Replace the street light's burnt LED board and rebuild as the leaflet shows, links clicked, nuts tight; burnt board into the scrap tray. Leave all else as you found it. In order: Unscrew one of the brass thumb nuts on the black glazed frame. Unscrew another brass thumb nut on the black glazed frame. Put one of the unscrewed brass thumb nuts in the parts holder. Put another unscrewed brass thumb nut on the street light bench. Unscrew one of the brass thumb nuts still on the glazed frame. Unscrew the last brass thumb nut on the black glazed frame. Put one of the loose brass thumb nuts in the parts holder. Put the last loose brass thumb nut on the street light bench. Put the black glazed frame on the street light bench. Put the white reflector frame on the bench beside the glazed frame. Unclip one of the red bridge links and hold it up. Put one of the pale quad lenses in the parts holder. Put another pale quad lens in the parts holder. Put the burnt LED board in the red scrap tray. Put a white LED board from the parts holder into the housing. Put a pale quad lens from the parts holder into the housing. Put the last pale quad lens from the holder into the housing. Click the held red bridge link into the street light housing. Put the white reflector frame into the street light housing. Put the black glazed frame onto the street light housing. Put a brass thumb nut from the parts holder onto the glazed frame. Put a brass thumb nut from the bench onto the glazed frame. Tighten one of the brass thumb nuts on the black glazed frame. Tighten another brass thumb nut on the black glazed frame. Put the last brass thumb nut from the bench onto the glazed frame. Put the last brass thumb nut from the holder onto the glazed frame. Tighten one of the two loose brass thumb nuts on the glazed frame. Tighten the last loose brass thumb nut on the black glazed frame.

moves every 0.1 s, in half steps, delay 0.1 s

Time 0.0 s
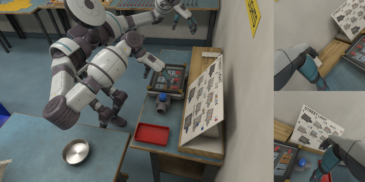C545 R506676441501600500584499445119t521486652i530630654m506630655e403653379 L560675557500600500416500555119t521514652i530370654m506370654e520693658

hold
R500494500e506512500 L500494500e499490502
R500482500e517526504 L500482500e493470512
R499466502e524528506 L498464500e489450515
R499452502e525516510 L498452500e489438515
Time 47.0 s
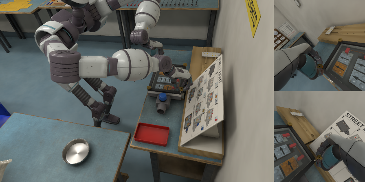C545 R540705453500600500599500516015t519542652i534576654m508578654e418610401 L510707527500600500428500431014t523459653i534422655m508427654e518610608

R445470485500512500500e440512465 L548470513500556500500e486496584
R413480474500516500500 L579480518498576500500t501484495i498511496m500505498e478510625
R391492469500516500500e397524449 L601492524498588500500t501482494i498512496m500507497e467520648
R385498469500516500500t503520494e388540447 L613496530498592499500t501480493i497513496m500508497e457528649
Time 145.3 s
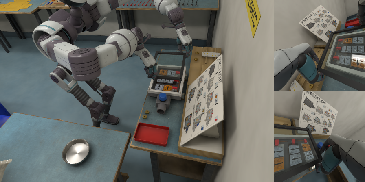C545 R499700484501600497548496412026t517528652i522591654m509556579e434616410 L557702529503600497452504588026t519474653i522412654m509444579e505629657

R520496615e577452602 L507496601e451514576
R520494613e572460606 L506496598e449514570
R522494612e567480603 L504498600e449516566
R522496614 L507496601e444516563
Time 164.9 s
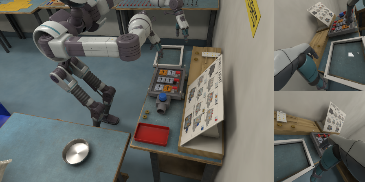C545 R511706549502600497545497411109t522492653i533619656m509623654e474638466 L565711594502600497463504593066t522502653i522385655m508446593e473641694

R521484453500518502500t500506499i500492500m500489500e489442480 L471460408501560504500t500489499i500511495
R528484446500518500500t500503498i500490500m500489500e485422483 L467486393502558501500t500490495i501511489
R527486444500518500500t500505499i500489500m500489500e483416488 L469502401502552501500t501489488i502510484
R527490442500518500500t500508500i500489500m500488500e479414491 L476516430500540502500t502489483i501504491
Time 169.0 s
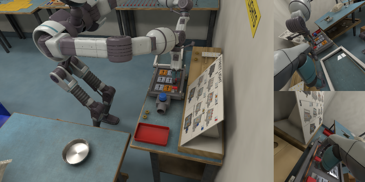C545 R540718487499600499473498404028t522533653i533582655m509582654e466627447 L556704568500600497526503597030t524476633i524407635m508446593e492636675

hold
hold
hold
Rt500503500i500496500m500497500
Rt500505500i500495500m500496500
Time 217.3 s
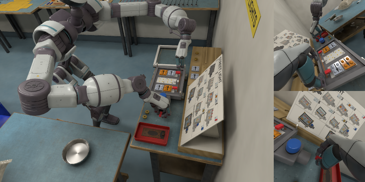C545 R509721421501600500593499464008t522543653i534572655m509572654e384631383 L549708504500600496526504596035t523480640i523404641m509446592e515663632

L605502550
L604510546504500499500
L593528543
L558550527
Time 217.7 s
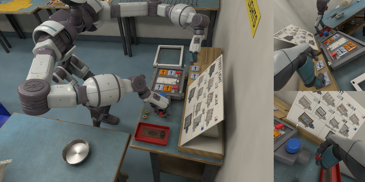C545 R508721421501600500593499464008t522543653i534572655m509572654e384631383 L571710514499600497527503596035t523480640i523404641m509445593e516662629

L523568511504498499500e500518490
L504562501
L500542500
L498522500
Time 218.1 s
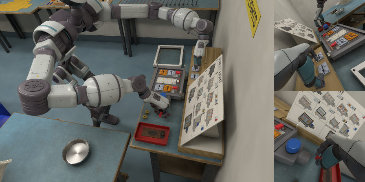C545 R508721421501600500593499464008t522543653i534572655m509572654e384631383 L577721516499600499526501597035t523480640i523404641m509445593e516666625

hold
L500500500
hold
Lt501498496i501502497
L500506500t500497498i500501500
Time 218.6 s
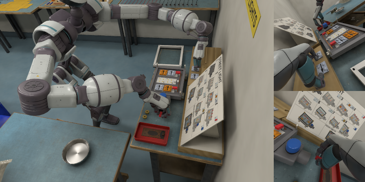C545 R508721421501600500593499464008t522543653i534572655m509572654e384631383 L577723516500600499526501597035t523480640i523404641m509445593e515667626

L500512500t500496499i500504499m500500499
L498518499t500498496i500502496m500501500
L498516499t500499500i500502499
Lt500497500i500503499m500500497
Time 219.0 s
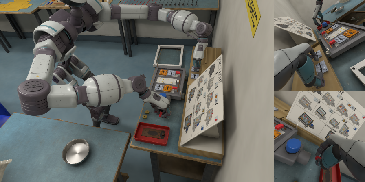C545 R508721421501600500593499464008t522543653i534572655m509572654e384631383 L577726516500600499526501597029t523476637i524407639m509445592e515668625

L500504500500498498500t501500499i500499500m500499500
Lt500499499i500502498m500500499
L500502500500500500500t501497499i501503498m500500497
Lt500501500i500499500m500500501
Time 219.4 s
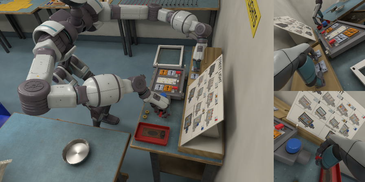C545 R508721421501600500593499464008t522543653i534572655m509572654e384631383 L576727516501600499525501597028t524475635i524409637m509446592e515669626

L500500500t500499499i500501500m500500501
Lt500503498i500497499m500500503
L500504502
L500510502t500502499m500500501
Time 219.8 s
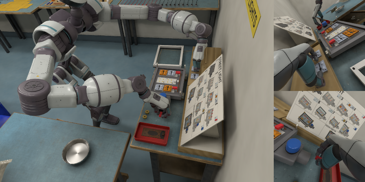C545 R508721421501600500593499464008t522543653i534572655m509572654e384631383 L576727516500600499525501597027t524475634i525409636m509446592e515669626

L500514500
L500512498
hold
L500502500
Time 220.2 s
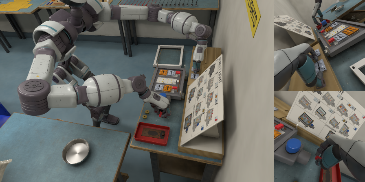C545 R508721421501600500593499464008t522543653i534572655m509572654e384631383 L576729516500600499525501597029t524476634i525407635m509446593e515670625

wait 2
Lt500497500i500503500
Lt500495500i500505500
hold
Lt500499500i500502500
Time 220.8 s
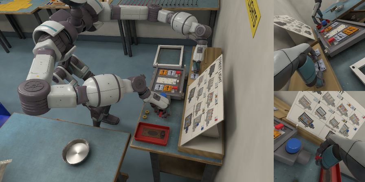C545 R508721421501600500593499464008t522543653i534572655m509572654e384631383 L576730516500600499525501597026t524474634i525410635m509446593e515671625

Lt500498499i500503499m500500499
Lt501495498i501505498m500500496
Lt501493497i501507497
Lt501493498m500500496
Lt500492498i501508498m500500496
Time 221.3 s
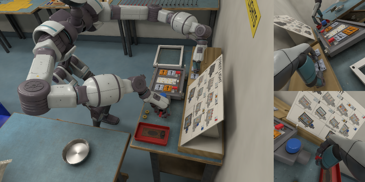C545 R508721421501600500593499464008t522543653i534572655m509572654e384631383 L576730516500600499525501597025t524474634i525410635m509446589e515670625

Lm500500496
Lm500500496
hold
Lm500500496
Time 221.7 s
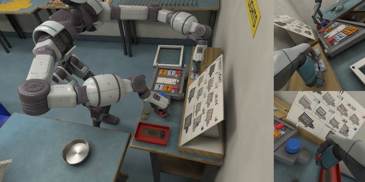C545 R508721421501600500593499464008t522543653i534572655m509572654e384631383 L576729516500600499525501597025t524474634i525410636m509446584e515670625

L500494500
L500484500m500500496
L500470500
L500456500m500499498e505474503
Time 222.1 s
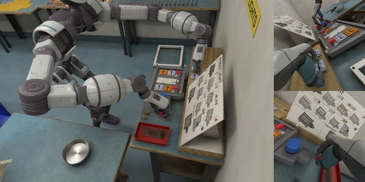C545 R508721421501600500593499464008t522543653i534572655m509572654e384631383 L576727516500600499526501597025t524474634i525410636m509445580e515670626

L498436499
L493412496
L468420481
L432448459e501478512
